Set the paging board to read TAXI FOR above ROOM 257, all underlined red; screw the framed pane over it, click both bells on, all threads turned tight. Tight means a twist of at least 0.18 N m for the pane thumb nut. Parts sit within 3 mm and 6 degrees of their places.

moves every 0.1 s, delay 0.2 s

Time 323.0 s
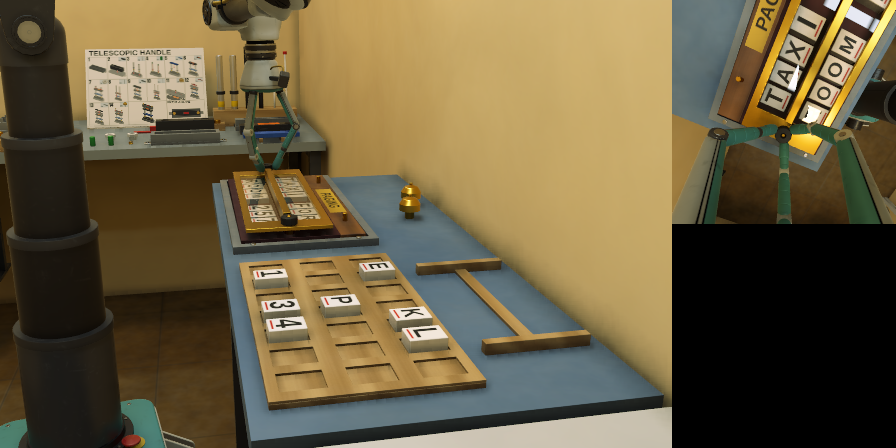C517 R466582609501600498400501492020t500482699i514508699m486508699e483493523

R500501501500547500500
R500501501500548500500
R500501501499546500500t500507498i490495497m508493497e489515497
R500500501499533500500t500502499i497499499m503498499
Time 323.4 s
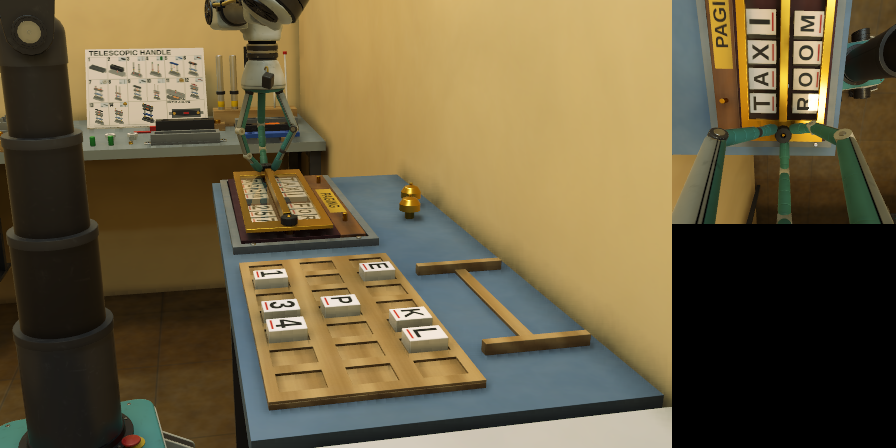C517 R466582610500600498407501538020t500482699i514507699m487509698e480497522

Rt500499500i501500500m499500500
Rt500499500i501501500m499501500
Rt500498500i501501500m498501500
Rt500498500i501501500
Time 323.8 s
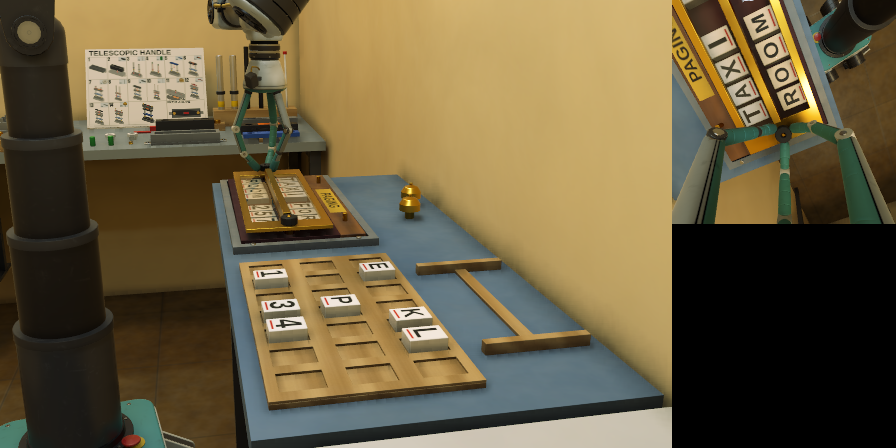C517 R466582610499600497426501568023t500481699i516507699m486510699e477501521

R499498500t500499500m499500500
R499490499502500499500i501501500m499500500
R500482499503497498500t500501501i498500501m500499501
R500483499503478499500t500503501i496499500m502498501
R500490500502457500500t500503501
